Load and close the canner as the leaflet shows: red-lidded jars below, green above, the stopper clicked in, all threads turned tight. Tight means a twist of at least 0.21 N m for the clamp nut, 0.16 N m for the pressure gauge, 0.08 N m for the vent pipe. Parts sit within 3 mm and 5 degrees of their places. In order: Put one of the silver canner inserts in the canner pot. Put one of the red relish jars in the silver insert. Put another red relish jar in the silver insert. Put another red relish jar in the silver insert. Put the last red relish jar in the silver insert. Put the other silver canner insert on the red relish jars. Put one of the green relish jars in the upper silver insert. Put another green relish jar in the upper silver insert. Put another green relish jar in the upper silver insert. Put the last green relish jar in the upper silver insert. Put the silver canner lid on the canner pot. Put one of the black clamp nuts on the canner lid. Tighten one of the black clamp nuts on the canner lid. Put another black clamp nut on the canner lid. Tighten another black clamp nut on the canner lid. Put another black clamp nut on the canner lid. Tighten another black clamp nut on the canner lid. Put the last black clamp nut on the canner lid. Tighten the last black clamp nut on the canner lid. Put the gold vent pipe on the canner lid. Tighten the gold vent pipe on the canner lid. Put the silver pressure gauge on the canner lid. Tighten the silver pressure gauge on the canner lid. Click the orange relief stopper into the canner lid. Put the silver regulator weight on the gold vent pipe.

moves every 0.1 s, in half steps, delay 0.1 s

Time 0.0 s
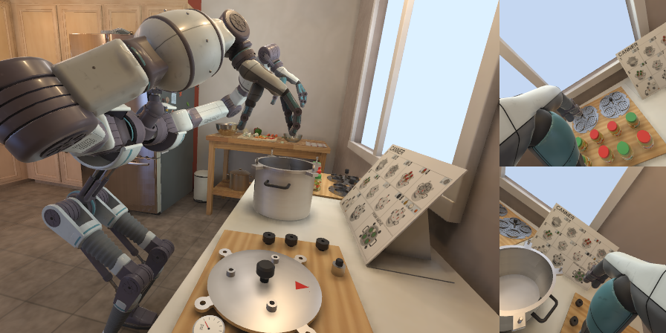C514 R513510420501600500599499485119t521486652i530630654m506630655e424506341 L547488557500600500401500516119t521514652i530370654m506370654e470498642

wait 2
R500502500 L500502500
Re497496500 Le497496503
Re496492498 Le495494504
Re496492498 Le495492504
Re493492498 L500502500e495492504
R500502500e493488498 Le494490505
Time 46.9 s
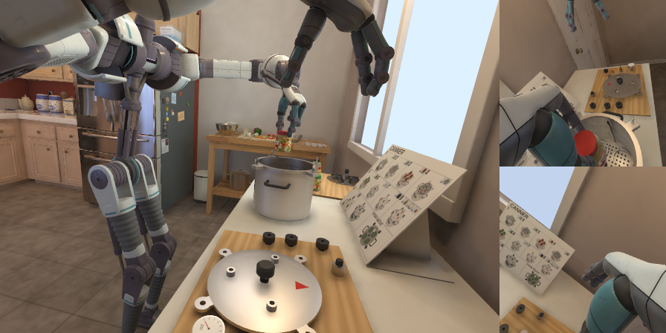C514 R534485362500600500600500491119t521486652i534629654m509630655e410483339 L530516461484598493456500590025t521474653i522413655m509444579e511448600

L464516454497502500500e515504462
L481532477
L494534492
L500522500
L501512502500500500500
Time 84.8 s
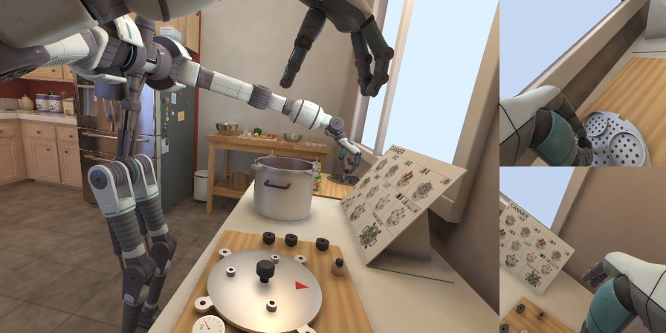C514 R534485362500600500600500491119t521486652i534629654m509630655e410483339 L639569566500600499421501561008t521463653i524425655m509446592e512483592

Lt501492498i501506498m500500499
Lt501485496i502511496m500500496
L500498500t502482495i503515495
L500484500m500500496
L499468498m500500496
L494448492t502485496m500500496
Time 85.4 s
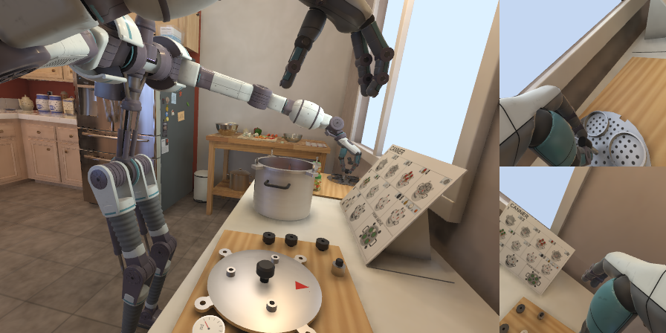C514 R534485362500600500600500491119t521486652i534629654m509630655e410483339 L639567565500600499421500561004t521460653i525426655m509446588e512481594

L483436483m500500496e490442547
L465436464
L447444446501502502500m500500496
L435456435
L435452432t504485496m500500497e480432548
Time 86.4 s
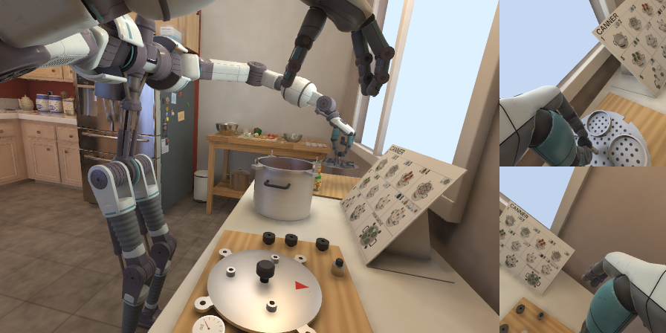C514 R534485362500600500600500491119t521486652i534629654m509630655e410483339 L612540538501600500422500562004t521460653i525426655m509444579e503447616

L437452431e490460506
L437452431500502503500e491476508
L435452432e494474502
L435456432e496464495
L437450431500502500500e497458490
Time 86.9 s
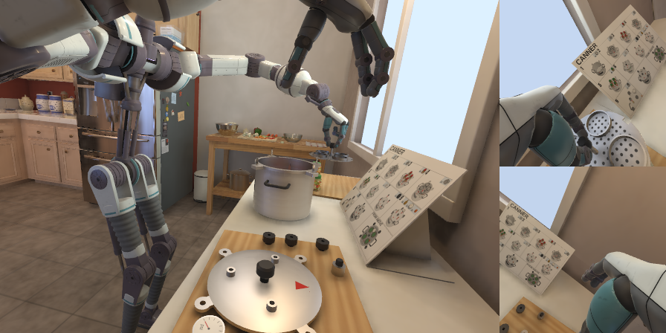C514 R534485362500600500600500491119t521486652i534629654m509630655e410483339 L594528519500600500422500563004t521460653i525426655m509444579e501437617

L435452432e497460487
L435454432t505485496m500500499e499464483
L434458430498502501500e502466480
L434462430e504466476
L431472427e507472471
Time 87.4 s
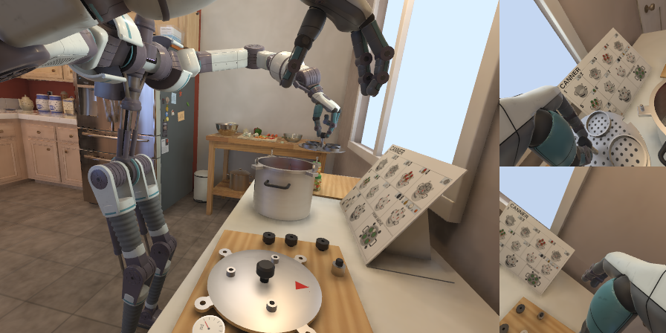C514 R534485362500600500600500491119t521486652i534629654m509630655e410483339 L576516501501600500423501564005t522460653i525426655m509444578e501427612

L431478424e510474465
L429490424501502502500e513478460
L427500425e518486456
L429494424e515484453
L428498427498502501500e516486450
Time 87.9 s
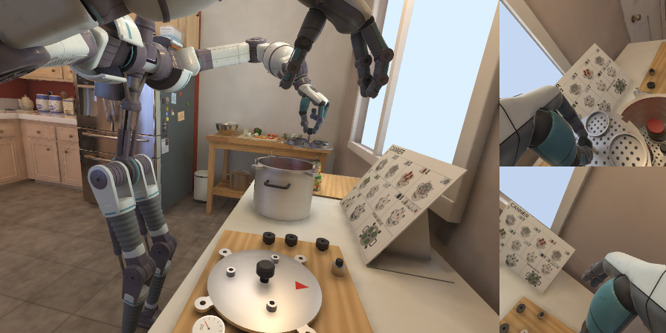C514 R534485362500600500600500491119t521486652i534629654m509630655e410483339 L557513480500600500423500564005t522460653i525426655m509444578e505421601

L430498426e516486445
L432504429e518492441
L439514436500502500500e519500445
L453526450e518510453
L471538472e517520467
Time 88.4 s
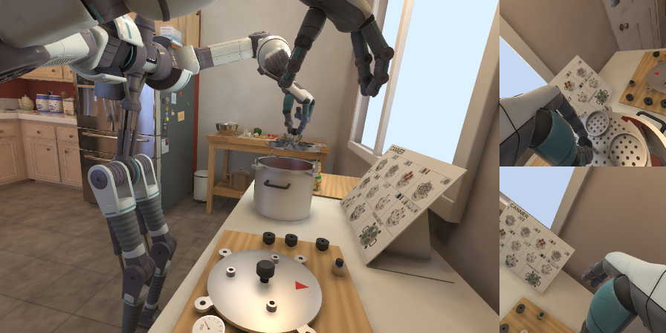C514 R534485362500600500600500491119t521486652i534629654m509630655e410483339 L539515462500600500424500565005t522460653i525426655m509444578e510420586

L491538489e513524484
L497534500e509522492
L500524503e505516496
L498510501
hold
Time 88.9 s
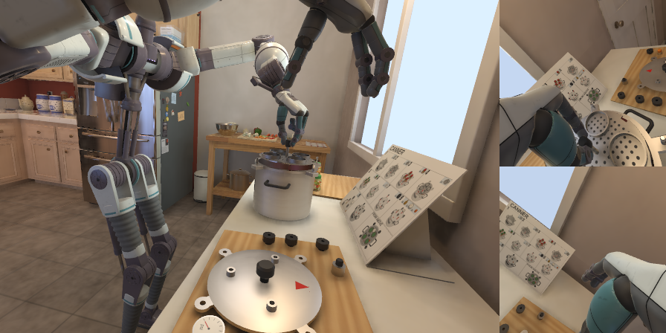C514 R534484362500600500600500491119t521486652i534629654m509630655e410482339 L537524459500600500424500565005t522460653i525426655m509444578e512425584

hold
hold
hold
hold
L501498502
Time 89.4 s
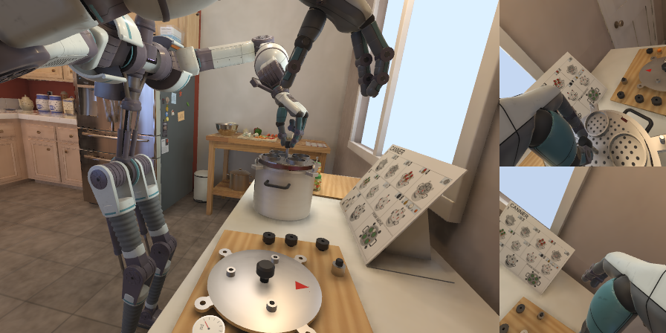C514 R534485362500600500600500491119t521486652i534629654m509630655e410483339 L536524459500600500424500565005t522460653i525426655m509444578e512425584

hold
hold
L500498500
hold
hold
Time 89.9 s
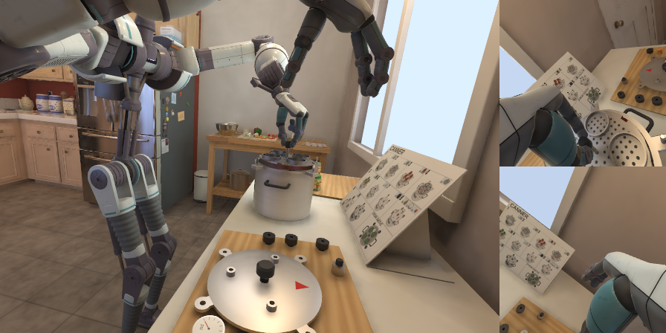C514 R534485362500600500600500491119t521486652i534629654m509630655e410483339 L537524459500600500424500565005t522460653i525426655m509444578e512425584

L500500500500496497500
L500506500500492497500
L498518501499492498500
L498528501
L501534502
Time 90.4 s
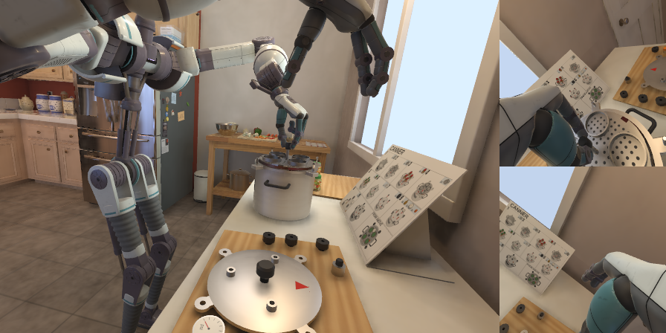C514 R534485362500600500600500491119t521486652i534629654m509630655e410483339 L537527459501600499421501562005t522460653i525426655m509444578e513428584

L500534500e506520492
L500534500e506518492
L500534500e506520492
L498538501
L500540500
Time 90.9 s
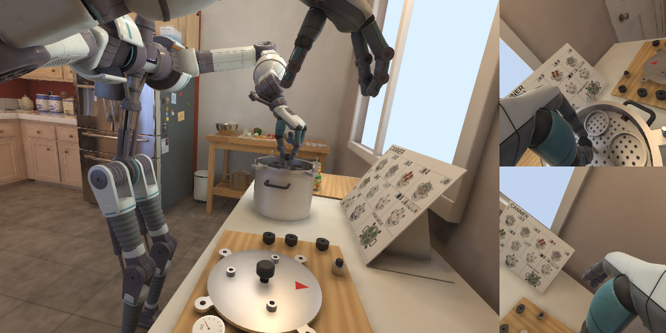C514 R534485362500600500600500491119t521486652i534629654m509630655e410483339 L537538459501600500421501562005t522460653i525426655m509444578e515435582

L500542500
L498540501
L497528500e505518493
L499518498e502510493
L499508498e502504496
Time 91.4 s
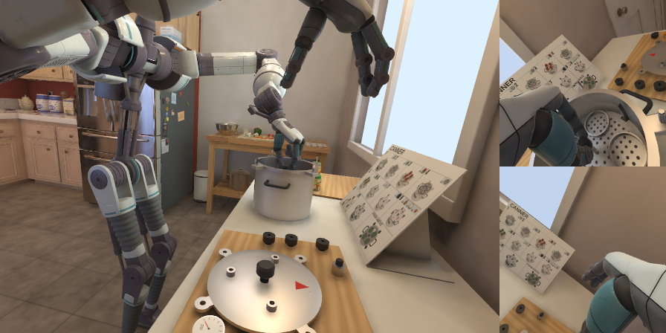C514 R534485362500600500600500491119t521486652i534629654m509630655e410483339 L537548459501600499421501562005t522460653i525426655m509444578e517442580

hold
hold
hold
hold
hold
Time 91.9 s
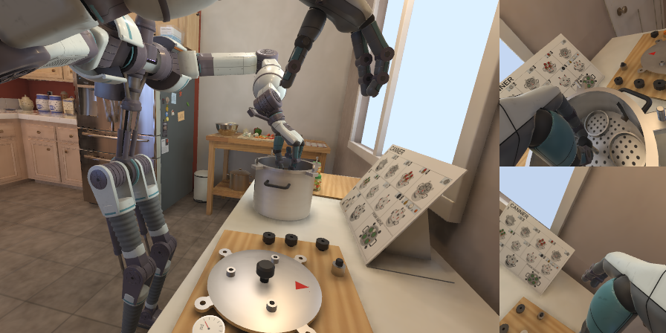C514 R534485362500600500600500491119t521486652i534629654m509630655e410483339 L537548459501600499421502562005t522460653i525426655m509444578e517442580

hold
hold
L500500500
hold
hold
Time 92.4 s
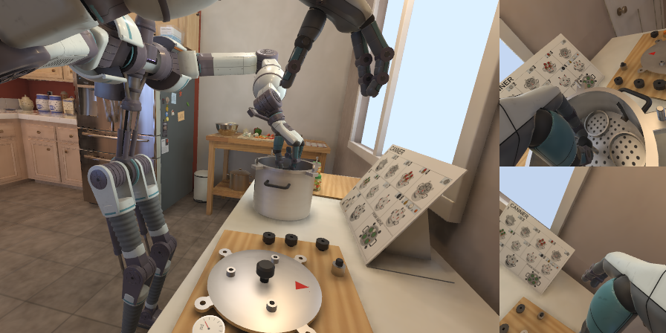C514 R534485362500600500600500491119t521486652i534629654m509630655e410483339 L537549459501600499421501562005t522460653i525426655m509444578e517442580

hold
L497502500
L497508500
L498510501
L501506502
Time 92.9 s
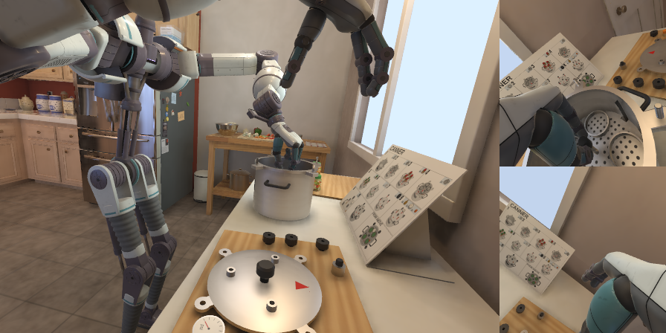C514 R534485362500600500600500491119t521486652i534629654m509630655e410483339 L536550459501600499421501562005t522460653i525426655m509444578e517444580

hold
hold
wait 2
Lt503488497i501511497
Lt501496499i500504499
Lt500501500i500500499
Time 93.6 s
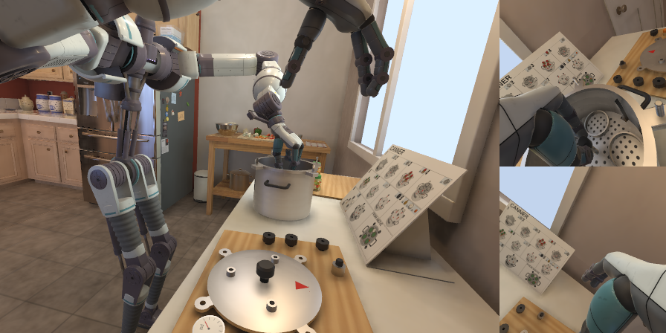C514 R534485362500600500600500491119t521486652i534629654m509630655e410483339 L537551459501600499421501562005t522460653i525425655m509444578e517444580

Li500499500
L499496498t500501500
L499494498i500499500
L500482500t500503500i500498500
L501468502t500507500i499493500m500501504
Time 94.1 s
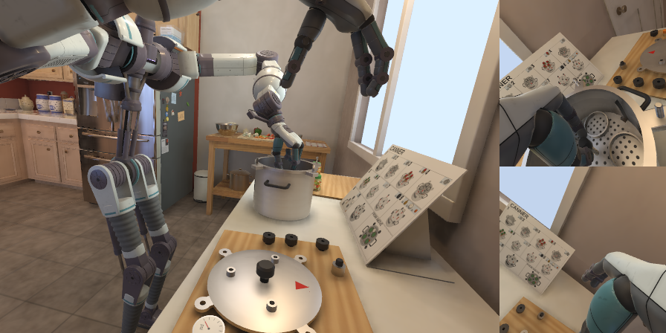C514 R534485362500600500600500491119t521486652i534629654m509630655e410483339 L536550459501600499421502562008t522462653i524423655m509444578e517443580

L500450500t500509500i499490500m500501507e491458505
L498436501t500510500i498489500m500500507e487448506
L505418506500502500500t500510500i498489500m500500508e483438517
L513416518502506499500t499510500i498490500m500500507e478440529
L534440544502512499500m500500506e474456550
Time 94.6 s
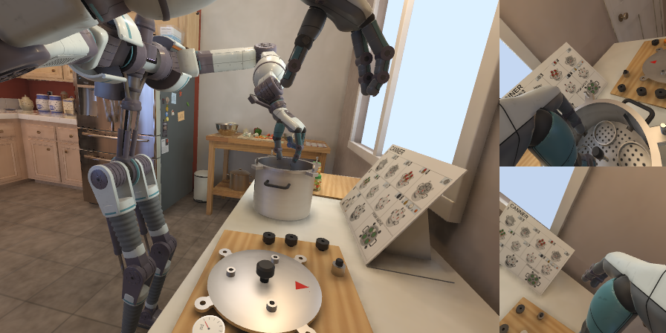C514 R534485362500600500600500491119t521486652i534629654m509630655e410483339 L537533460502600499422502563028t522476653i522408655m509446588e513429585

L554464567503516497500e472470566
L564492582503520497500t500501500e474486569
L567496582503520497500e474496569
L565502581503520497500e477524572
L563514578503520497500
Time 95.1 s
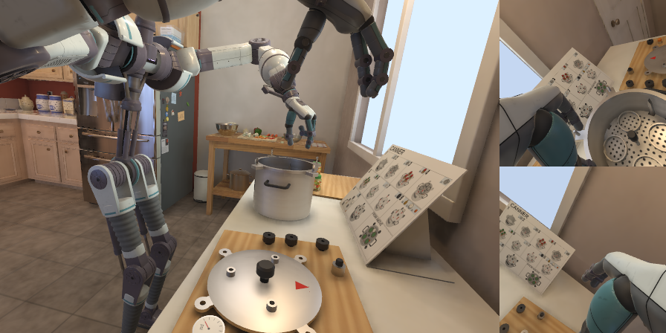C514 R534485363500600500600500491119t521486652i534629654m509630655e410483339 L553526479505600502434502575036t521481653i521404655m509445593e506427603

L560534575503520497500e487546553
L558546572502518496500e490556547
L553558570503516497500e492552538
L554558567503516497500e495540525
L554556564503518495500e495538519
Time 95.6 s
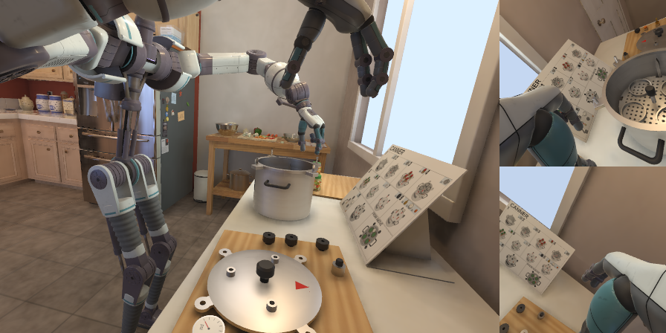C514 R534485362500600500600500491119t521486652i534629654m509630655e410483339 L568537499508600503448501585036t521481653i521404655m509445593e503439614

L551558564505516496500e497546518
L546552558503514497500e497548515
L538548549503512497500e497546513
L525546533502508499500e500538506
L513544518502506499500
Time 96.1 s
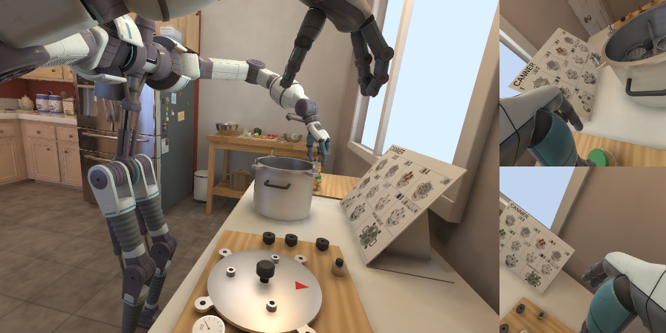C514 R534485362500600500600500491119t521486652i534629654m509630655e410483339 L581551514511599505460500592036t521481653i521404655m509445593e503452618

L506534508
L503524500
L499512498
hold
hold
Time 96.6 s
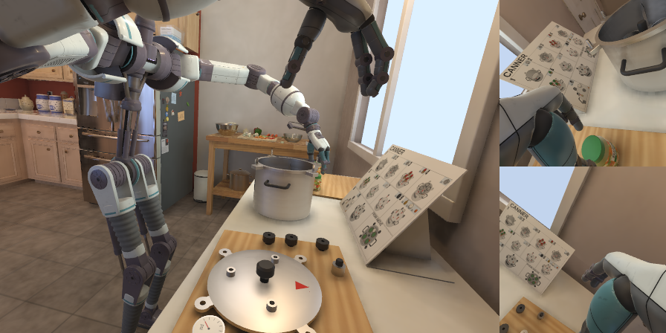C514 R534485362500600500600500491119t521486652i534629654m509630655e410483339 L582559516511599505462500592036t521481653i521404655m509445593e503455617

L500500500
L500504500
L502512499
L503522500
L503528500
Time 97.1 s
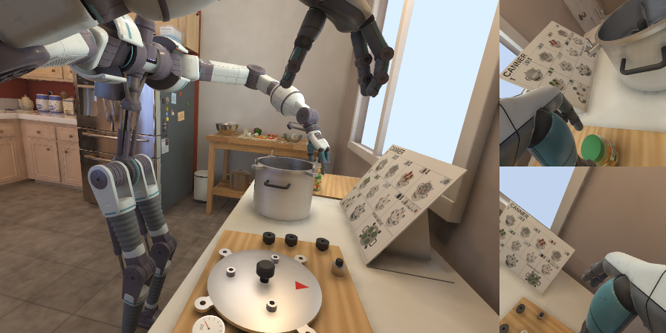C514 R534485362500600500600500491119t521486652i534629654m509630655e410483339 L582560516511599505462500592036t521481653i521404655m509445593e504457617

L501528502
L500522500e503506495
L500516500e503502495
hold
hold
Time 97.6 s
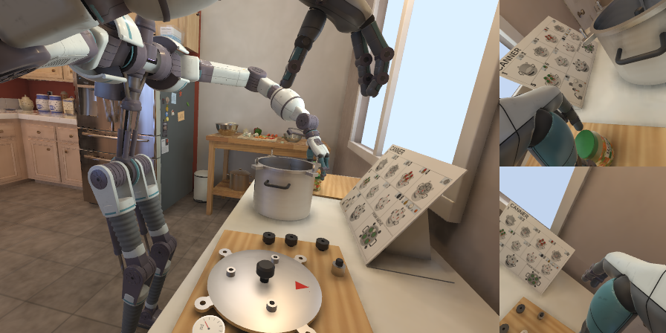C514 R534485362500600500600500491119t521486652i534629654m509630655e410483339 L583566516511599505462500592036t521481653i521404655m509445593e504459615

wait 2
Lt500497500i500502500
Lt500494500i500506500
hold
Lt501495500i501506500
Lt500496500i501506500
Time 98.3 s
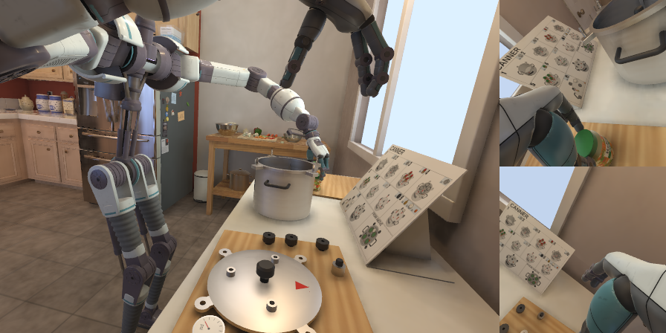C514 R534485362500600500600500491119t521486652i534629654m509630655e410483339 L583566516511599505462500592028t521476654i522410655m509445593e504459615

Lt500501500i501506500
Lt500497499i500504499
Lt501490498i501509498m500500497
Lt502482497i502515497m500501496
Lt502481496i503517496
L500498500t502481496i503518496m500500496
L500484500m500500496
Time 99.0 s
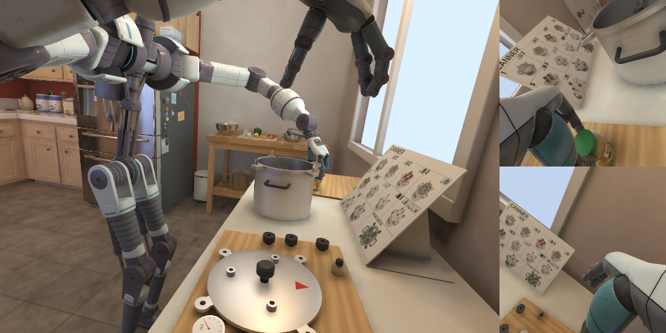C514 R534485362500600500600500491119t521486652i534629654m509630655e410483339 L583566516511599505462500592024t522474653i523413655m509446589e504459616

L499466498m500500496
L498444494m500500496
L493430488e494460508
L480420473498498501500m500500496e497446500
L470416455
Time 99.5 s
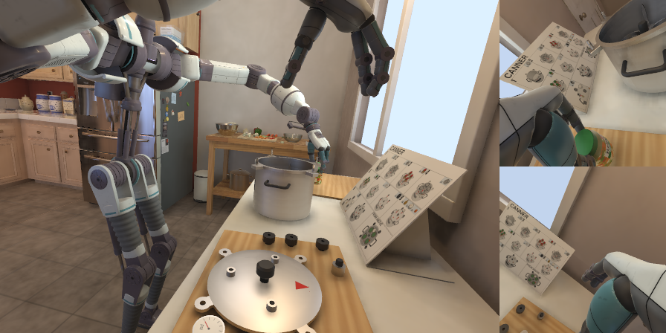C514 R534485362500600500600500491119t521486652i534629654m509630655e410483339 L581554514512599505461500592024t522474653i523413655m509446583e503450617

L465418443501498502500m500499497
L463420440e503442479
L461420438500498500500e502442477
L461418441e502446477
L461422441e502450475
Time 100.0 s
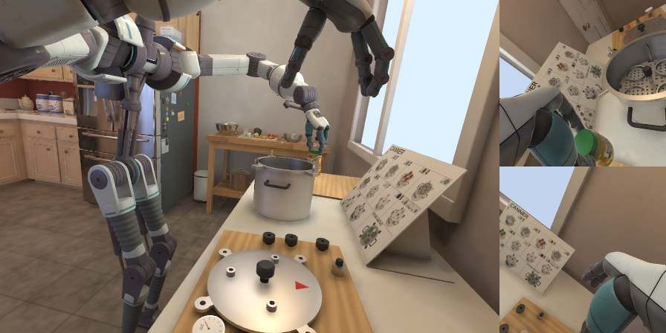C514 R534485362500600500600500491119t521486652i534629654m509630655e410483339 L572531499512599505460500591024t522473653i523413655m509445579e503435612

L460424437501498502500e503450469
L459424433e503450463
L454436429500498500500e505452459
L450458422e510460450
L449478417498498501500e514468442
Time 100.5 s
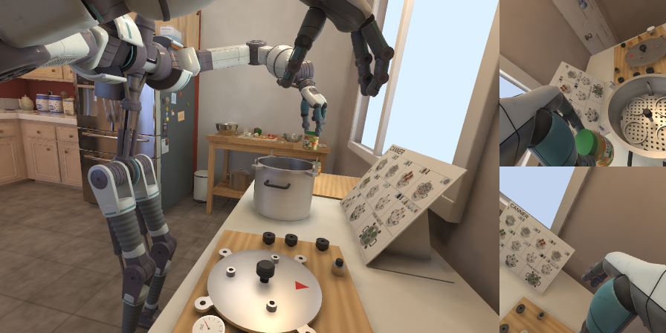C514 R534485362500600500600500491119t521486652i534629654m509630655e410483339 L560513481512599505458500591024t522473653i523413655m509445579e505422602

L454506426
L461530441500498500500
L476544465
L491544486e513518481
L499536498e509516492
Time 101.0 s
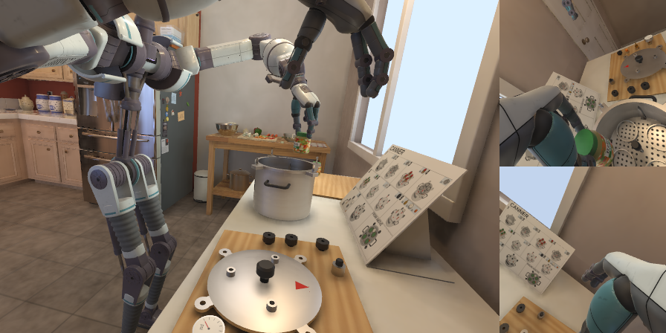C514 R534485362500600500600500491119t521486652i534629654m509630655e410483339 L550518465511599506457500590024t522473653i523413655m509445579e509422590

L500524503e506512498
L500510500
hold
hold
hold
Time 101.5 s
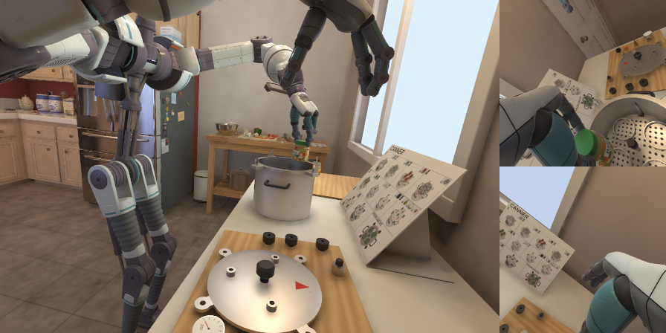C514 R534485362500600500600500491119t521486652i534629654m509630655e410483339 L550523465511599505457500590024t522473653i523413655m509445579e510424590

L501514504
L502530506
L501548504
L501556502e510534494
L500560500e511536491
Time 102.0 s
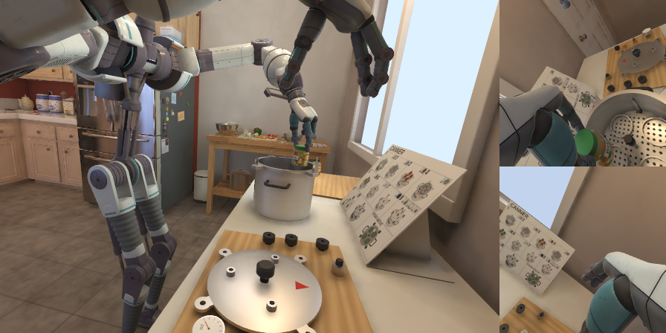C514 R534485362500600500600500491119t521486652i534629654m509630655e410483339 L550531466511599505457500590024t522473653i523413655m509445579e512430589

L499554498e510534494
L497546500e509530495
L498534501e506524498
L500520500e502516499
L498520501e503516497
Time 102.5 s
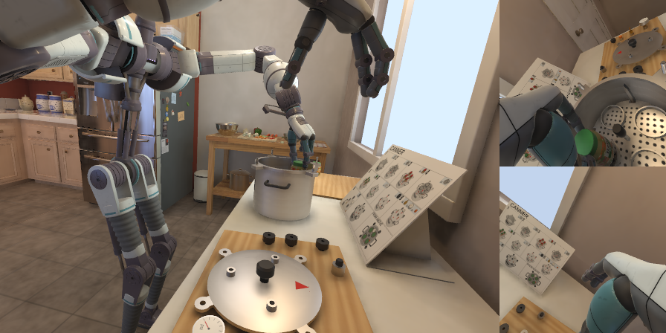C514 R534484362500600500600500491119t521486652i534629654m509630655e410482339 L550543466511599505457500590024t522473653i523413655m509445579e514438588

L500520500e504516499
L500518500e504514499
Le500506500
L500500500
hold
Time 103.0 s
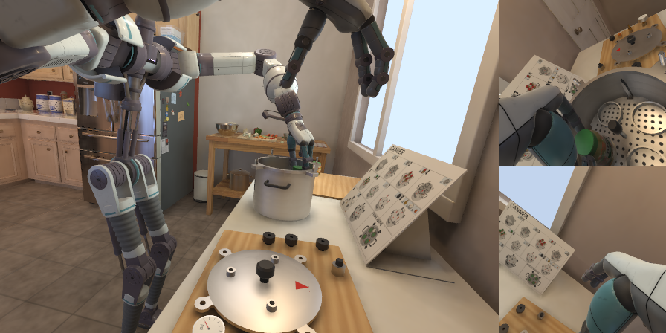C514 R534485362500600500600500491119t521486652i534629654m509630655e410482339 L550547466511599505457500590024t522473653i523413655m509445579e514440588

hold
Lt502486498i501514497
Lt500495499i500505499
Lt500501500i500499500
hold
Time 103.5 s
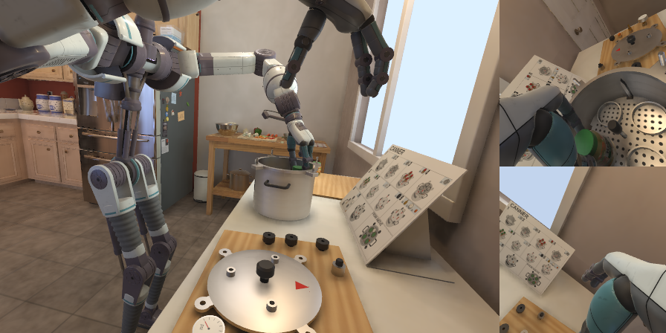C514 R534485362500600500600500491119t521486652i534629654m509630655e410483339 L550547466511599505457500590026t522475653i522412655m509445579e514440587

L500498500
L500494500t500501500i500499500
L500482500t500503500i500497500
L500466500t500507500i499492500m500501504
L500446500m500500507e491458505
